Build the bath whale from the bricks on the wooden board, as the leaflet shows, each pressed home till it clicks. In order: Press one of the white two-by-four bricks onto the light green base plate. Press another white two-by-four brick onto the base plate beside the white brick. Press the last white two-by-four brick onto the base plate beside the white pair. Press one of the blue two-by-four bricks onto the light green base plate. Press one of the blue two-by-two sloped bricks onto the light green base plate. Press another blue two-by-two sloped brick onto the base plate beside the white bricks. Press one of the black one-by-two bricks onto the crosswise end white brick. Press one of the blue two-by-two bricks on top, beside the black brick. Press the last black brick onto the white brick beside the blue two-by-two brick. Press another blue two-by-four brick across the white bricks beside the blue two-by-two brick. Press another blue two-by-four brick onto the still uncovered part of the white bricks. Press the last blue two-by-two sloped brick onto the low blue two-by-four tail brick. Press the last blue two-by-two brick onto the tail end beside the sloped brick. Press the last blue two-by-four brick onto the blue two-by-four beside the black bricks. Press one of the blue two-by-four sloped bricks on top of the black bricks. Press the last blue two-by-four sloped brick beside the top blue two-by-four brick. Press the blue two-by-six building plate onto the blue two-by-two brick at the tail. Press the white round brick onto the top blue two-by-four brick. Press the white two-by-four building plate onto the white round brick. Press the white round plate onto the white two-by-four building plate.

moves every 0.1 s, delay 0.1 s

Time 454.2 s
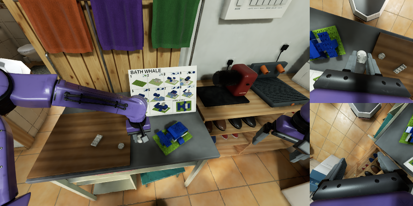C545 R596607293500600500418500557094e630584224 L485638324499600499403499476030e420543296

L563490528501482499500e559506512
L562491528501483499500e559510510
L563492528501485499500e559515507
L562493528501487499500e559520505
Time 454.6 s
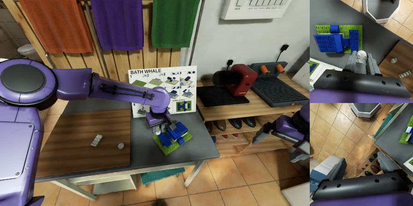C545 R596607293500600500418500557094e631584224 L503636331500600499409499459030e435545299

L559498526501489499500e557526503
L552503524501492500500
L538512518501494500500
L525518513
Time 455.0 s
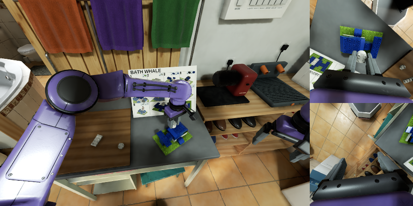C545 R596607293500600500418500557094e630584224 L524635340500600499415499447030e457554300

L512519508
L504516504
L500511502
L499507501
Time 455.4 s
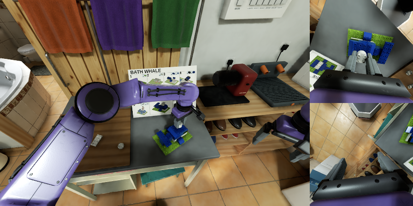C545 R596607293500600500418500557094e630584224 L529640342500600500416500445030e461559300

hold
L499502500
hold
hold
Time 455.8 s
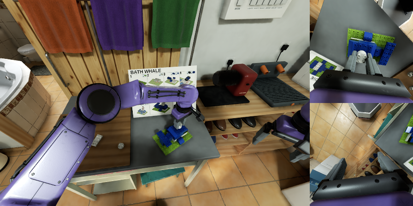C545 R596607293500600500418500557094e630584224 L529642342500600500416500445030e461559300

hold
L500500500
L500501500500499500500
L500503500500497500500
L499505500500496500500
L499506500
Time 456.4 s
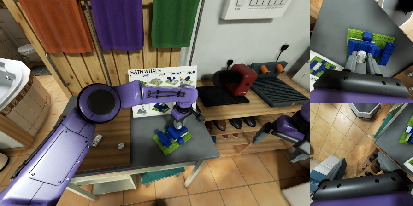C545 R596607293500600500418500557094e631584224 L529642342500600500417500444030e462560300

L500507500
L500507500
L500508500
L500510500
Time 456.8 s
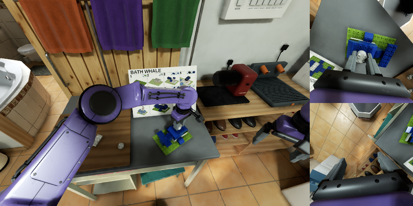C545 R596607293500600500418500557094e631584224 L529644342500600500419500442030e462561300

L500512500
L500516500500499500500
L500512500
L500505500e497503502
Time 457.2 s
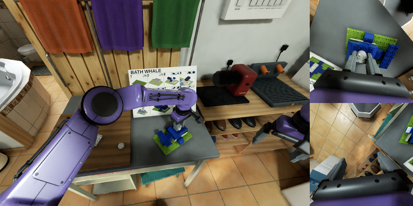C545 R596607293500600500418500557094e631584224 L529646343500600501418500442030e463562301

L500501500
hold
hold
hold
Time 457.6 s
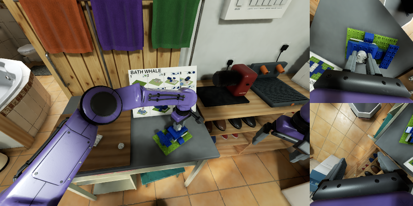C545 R596608293500600500418500557094e631584224 L529646343500600501419500442030e462562301

L499501499499500500510
hold
L499498500
L500490500
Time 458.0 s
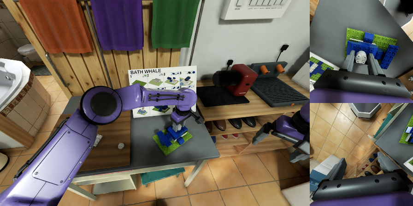C545 R596608293500600500418500557094e631584224 L529646342500600500419500442040e462562301

L499482500
L495475499
L487473499500501500500
L471476497500504500500
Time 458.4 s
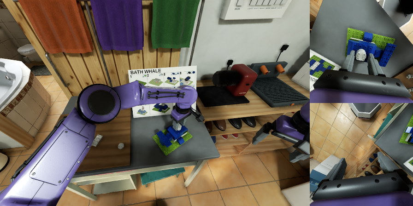C545 R596608293500600500418500557094e630584224 L528642342500600500419500442040e461559300

L455483496500506500505e456475502
L442491494500509500500e444477503
L435497493499511500500e439482501
L432501493499514500500e437486499
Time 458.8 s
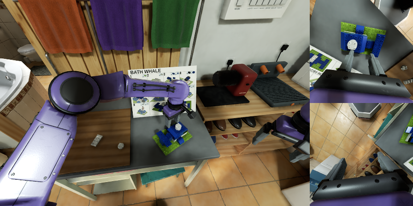C545 R596607293500600500418500557094e630584224 L514635341500600500415500448045e444549301

L430504493499517500500e437491496
L430505492500519500500e436495493
L430506492500521501500e437499489
L430505492500522501500e437503486
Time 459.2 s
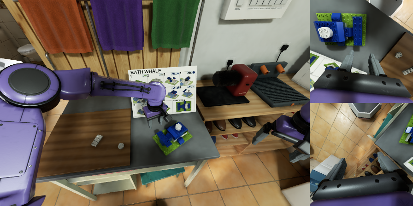C545 R596608293500600500418500557094e630584224 L492636339501600500407501464045e423547299

L430505493499522501500e438507483
L430505493499522500500e438510479
L431506493499522500500e440513476
L430506492500522501500e442515472
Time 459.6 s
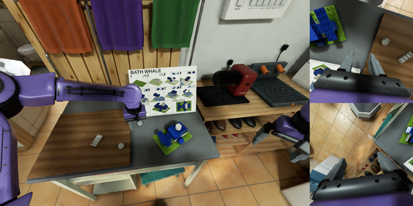C545 R596607293500600500418500557094e631584224 L469637337501600500401501488045e403550293

L430506492500522501500e445518468
L430505492500520501500e448520465
L430506492500518501500e451523462
L430507493500515501500e455525460
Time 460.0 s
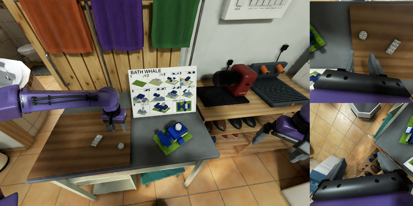C545 R596608293500600500418500557094e631584224 L450639335501600500400501509045e389554285

L431510493500513501500e460528460
L438515493499510501500e468529465
L447520494499507501500e476526471
L463525496499504501500
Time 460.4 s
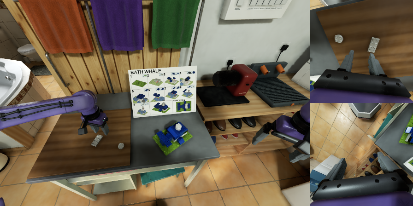C545 R596608293500600500418500557094e631584224 L428642333501600501403501525045e375563272

L478528498
L490523499
L496515500
L499507500
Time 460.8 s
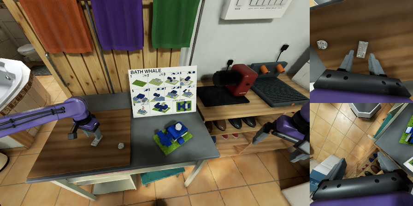C545 R596607293500600500418500557094e631584224 L418650332500600500404500528045e371568268

hold
hold
hold
L500505500500501500500
L500510500
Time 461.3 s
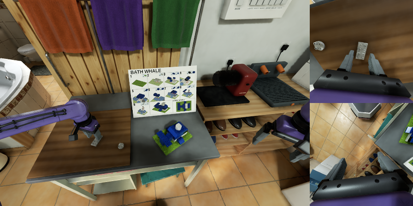C545 R596607293500600500418500557094e631584224 L418651332500600500404500528045e372568269

L500518500
L500522500
L500521500
L500515500
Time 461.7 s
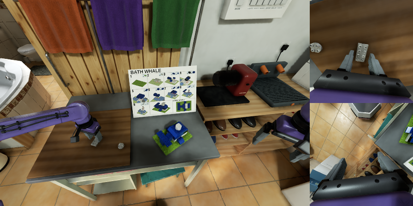C545 R596607293500600500418500557094e631584224 L418656332500600499404500529045e372569270

L500508500
hold
hold
L500501500500500500460
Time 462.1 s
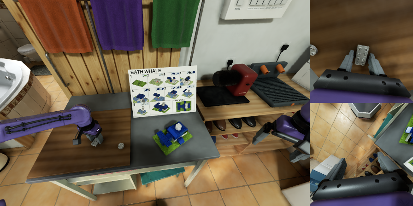C545 R596607293500600500418500557094e631584224 L418660332500600500404500529045e373569272

L500500500500500500460
L500500500500500500463
hold
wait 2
L500491500
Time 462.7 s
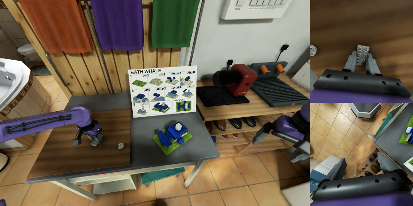C545 R596607293500600500418500557094e631584224 L418660332500600500404500529031e373569272

L501482500
L505472500
L511468501500499500500e499493496
L526468502500497500500
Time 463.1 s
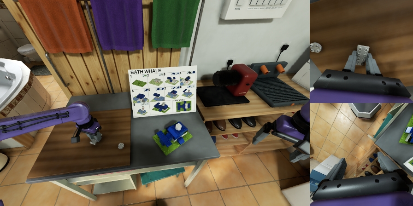C545 R596607293500600500418500557094e631584224 L419654332500600500404500529031e372568270

L540471504500495500500
L555477506500492500500
L563482507500490500500
L567486507500488500500e540475538
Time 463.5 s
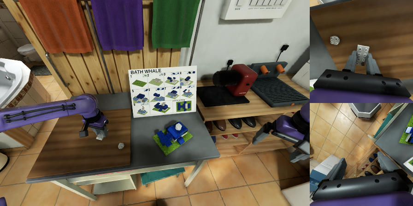C545 R596607293500600500418500557094e631584224 L432645334500600500403500523031e377562275

L568487507500485499500e544478537
L568488507500483499500e547480534
L568489507500481499500e551480531
L568489507500480499500e554482528
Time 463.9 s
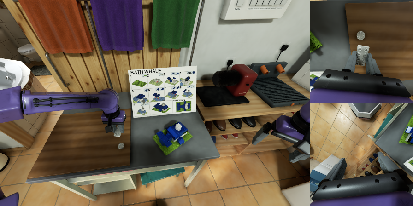C545 R596608293500600500418500557094e631584224 L454641336499600500400499507031e391554287

L569488507500479499500e556484524
L568488507500479499500e557487521
L568488507501479499500e559490518
L568488507501479500500e559492514
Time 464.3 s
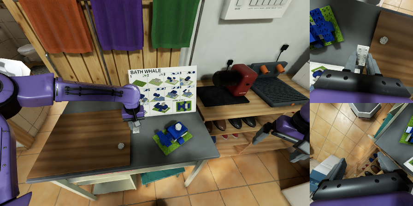C545 R596607293500600500418500557094e631584224 L478637338500600499402500480031e414548297

L568488507501479500500e561495511
L568488507500480500500e561499508
L568489507500482499500e561503505
L568490507500484499500e561507503
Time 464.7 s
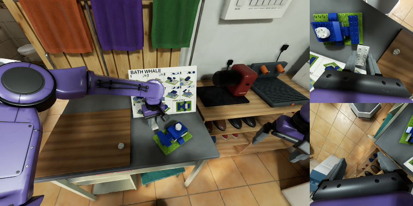C545 R596607293500600500418500557094e631584224 L498633340499600499408499461031e429546300

L567491508501487499500e560512501
L564495507501489499500e558517499
L558501506501492499500e553522498
L543510505
